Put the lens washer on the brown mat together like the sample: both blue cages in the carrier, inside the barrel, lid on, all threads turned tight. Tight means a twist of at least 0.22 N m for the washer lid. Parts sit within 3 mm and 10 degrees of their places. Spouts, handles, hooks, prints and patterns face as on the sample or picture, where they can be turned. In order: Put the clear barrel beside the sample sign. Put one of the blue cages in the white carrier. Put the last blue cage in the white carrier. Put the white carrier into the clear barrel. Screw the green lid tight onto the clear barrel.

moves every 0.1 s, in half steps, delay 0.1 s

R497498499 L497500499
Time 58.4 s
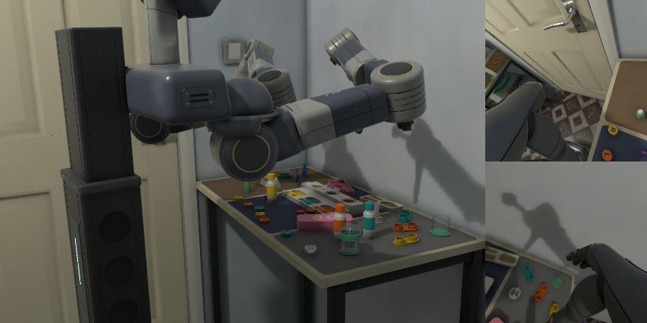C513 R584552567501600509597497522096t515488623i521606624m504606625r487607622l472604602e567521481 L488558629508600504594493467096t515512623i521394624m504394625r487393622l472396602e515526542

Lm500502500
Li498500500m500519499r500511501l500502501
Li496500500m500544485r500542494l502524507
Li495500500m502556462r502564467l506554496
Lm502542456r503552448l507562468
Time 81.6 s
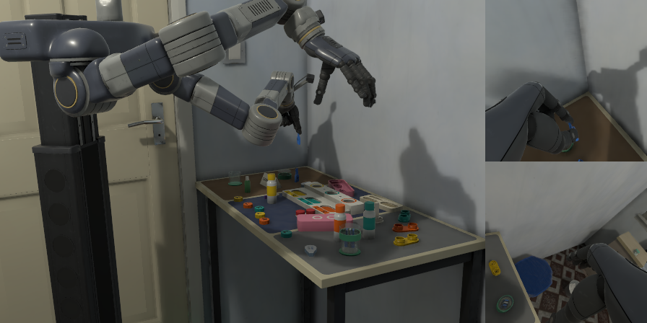C513 R550528519507600505584497445096t515488623i521606624m504606625r487607622l472604602e477497470 L544575697536593511524502403002t516468625i517446626m506456565r490458558l478459552e510552594

hold
hold
hold
hold
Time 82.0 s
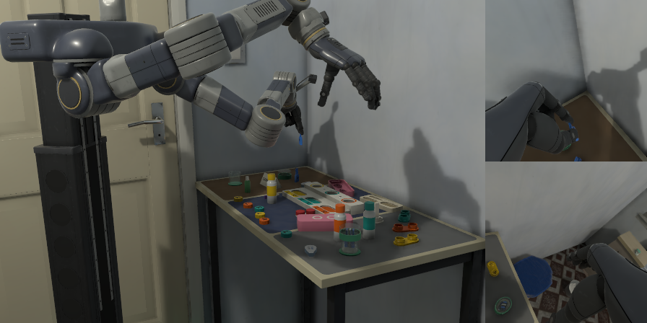C513 R552529517506600506584498445096t515488623i521606624m504606625r487607622l472604602e478497469 L546575696536593511524503403002t516468625i517446626m506456565r490458558l478459552e510552593

hold
hold
hold
L502500484500504500500
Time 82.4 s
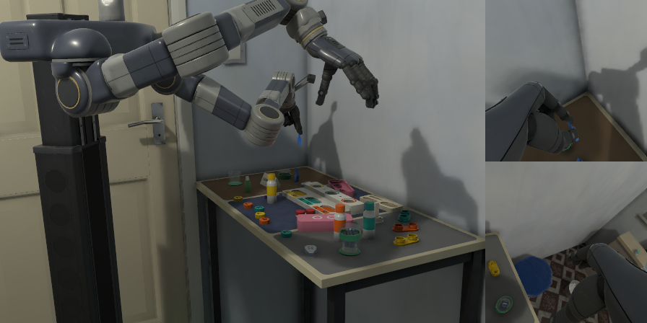C513 R551529518506600505584498445096t515488623i521606624m504606625r487607622l472604602e478497469 L545575697536593511524502403002t516468625i517446626m506456565r490458558l478459552e510552594

L507502465500510500500
L515504439500516500500
L522506419500520500500
L526508408500524500500
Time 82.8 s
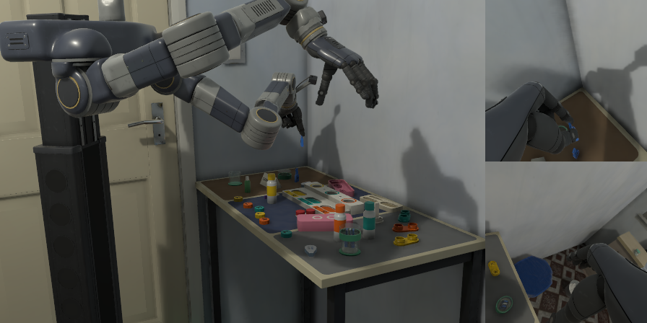C513 R551528518506600505584497446096t515488623i521606624m504606625r487607622l472604602e478497469 L548576689537593509517502401002t516468625i517446626m506456565r490458558l478459552e507554588

L529510405500526500500
L529510405497526499500
L528510403498526501500
L528510403500526500500t502491497
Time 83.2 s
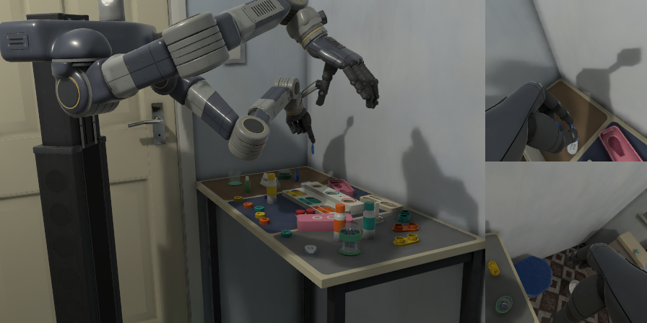C513 R551529518506600505584498445096t515488623i521606624m504606625r487607622l472604602e478497469 L554578668538593501498502400002t516468625i517446626m506456565r490458558l478459552e498558576

L531510404500526500500
L529510405498524501500
L529510405498524501500
L531510404499526498500
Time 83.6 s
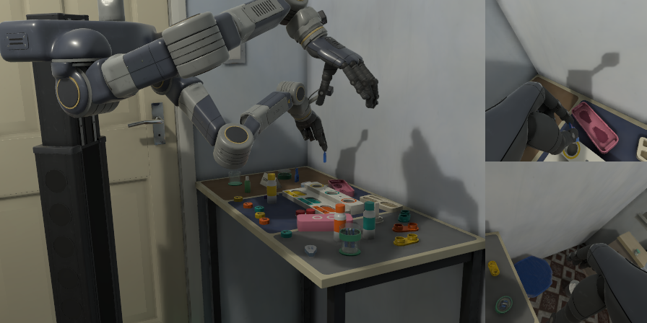C513 R551528518506600505584498446096t515488623i521606624m504606625r487607622l472604602e478497469 L561580646537593494479502402002t516468624i517446626m506456565r490458558l478459552e488561567

L531510404499526498500e467500475
L529508405498526501500
L528508403498526501500
L530510402500526500500
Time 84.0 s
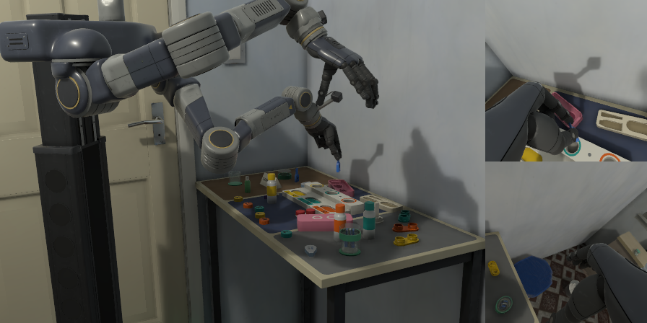C513 R551528518506600506584498446096t515488623i521606624m504606625r487607622l472604602e478497469 L568583624535593486460502408002t516468624i517446626m506456565r490458558l478459552e480562562

L531510404500526500500
L530510407500526500500
L529510405500526500500
L531510404498526501500
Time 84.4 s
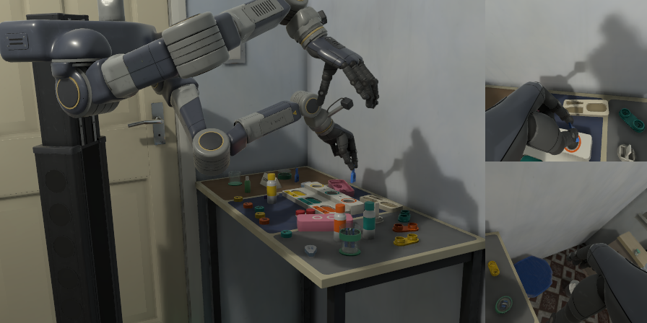C513 R551528518507600506584498445096t515488623i521606624m504606625r487607622l472604602e478497469 L575585602531593480442502418002t516468624i517446626m506456565r490458558l478459552e475562559

L532508406497526499500
L530508407499526498500
L527512416500526500500
L523512453500530500500
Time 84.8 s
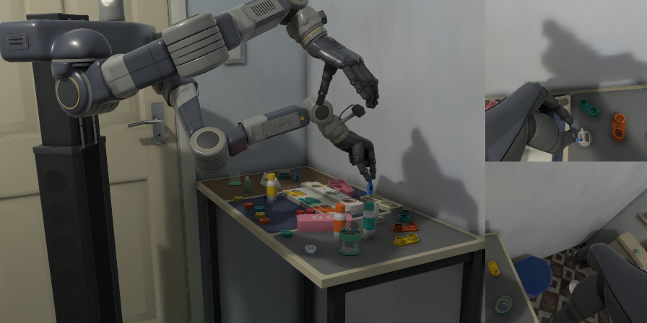C513 R551528518507600506584498445096t515488623i521606624m504606625r487607622l472604602e478497469 L582588580526593474427501432002t516468624i517446626m506456565r490458558l478459552e475561558

L519514494498534501500e524496511
L512516519498534501500
L510520528499530498500
L507532525499522498500
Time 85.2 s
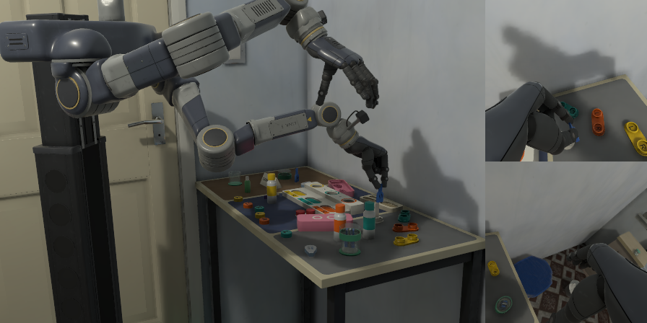C513 R551528518507600506584498445096t515488623i521606624m504606625r487607622l472604602e478497469 L587591575518593468413501451002t517468624i517446626m506456565r490458558l478459552e480561560

L503542516500514500500
L499542507
L496536502
L498518501
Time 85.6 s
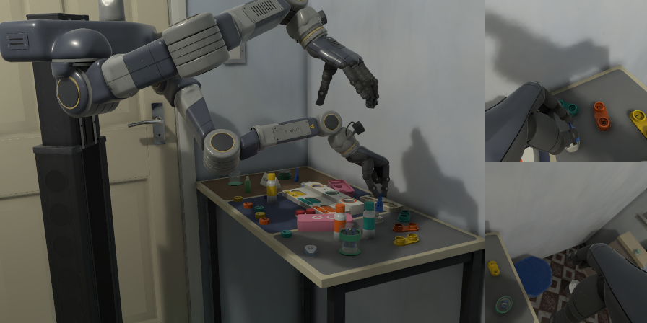C513 R551528518507600506584498446096t515488623i521606624m504606625r487607622l472604602e478497469 L588600579515593466407501462002t517468624i517446626m506456565r490458558l478459552e481564565

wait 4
L499498503
hold
hold
hold
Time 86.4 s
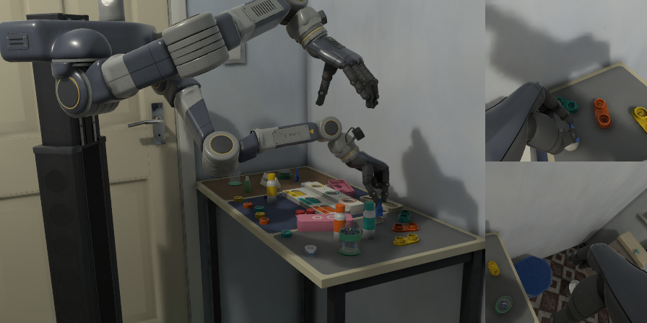C513 R551528518507600506584498445096t515488623i521606624m504606625r487607622l472604602e478497469 L588602579515593466408501462002t517468624i517446626m506456565r490458558l478459552e481565566

L497498503501500497500
L495500504502500495500
L493502505502500495500t500492498
L493502505505500496500
L495502504504500494500
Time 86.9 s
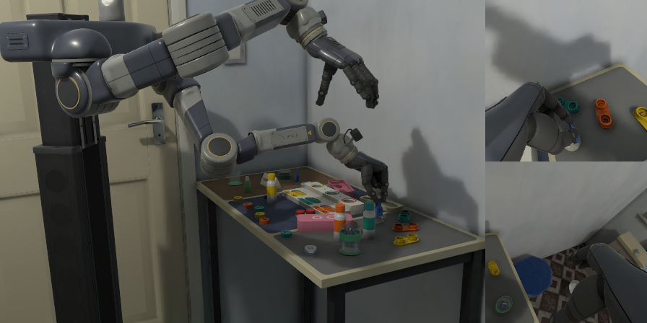C513 R551528518507600506584498446096t515488623i521606624m504606625r487607622l472604602e478497469 L588603580517593467408504462002t516468624i517446626m506456565r490458558l478459552e479567566

L495504504502500495500
L495508504e495514513
L496510502e496516517
L498512501
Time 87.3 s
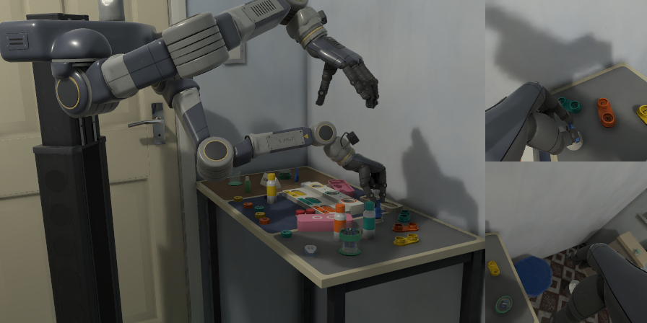C513 R551528518507600506584498446096t515488623i521606624m504606625r487607622l472604602e478497469 L587604580520593469408508462002t516468624i517446626m506456565r490458558l478459552e477570568

L498512501
hold
L498500501
hold
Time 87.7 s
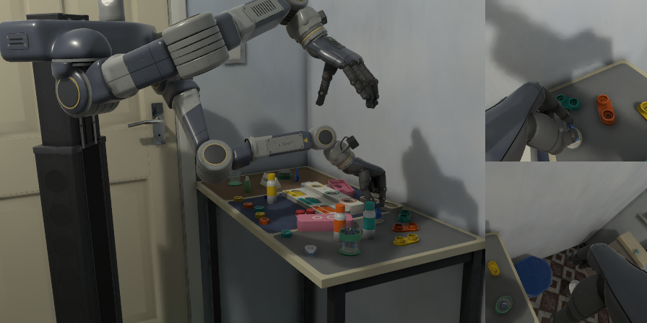C513 R551529518507600506584498446096t515488623i521606624m504606625r487607622l472604602e478497469 L587606580520593469408507462002t516468624i517446626m506456565r490458558l478459552e477571569

hold
Lt501496499i500504499
L498496501t501500500i500501500
Lt500502500i500499500
L498496501t500503500i500498500
